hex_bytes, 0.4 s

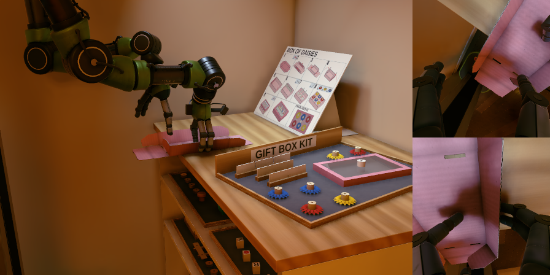R -31 399 1262, -5 99 -11, 33 -9 -94, 60, tips 0 -39 137, 12 38 138, -12 38 138. L -172 328 1322, -17 97 17, 68 24 -69, 126, tips 0 75 145, 12 -74 147, -12 -74 147. Base. Camera 413, -1 28 96, 100 3 0

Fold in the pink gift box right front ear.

80080080080080080079D8008008008008008008008008007F851D8AA800800800000800800800800800800800800800800800800
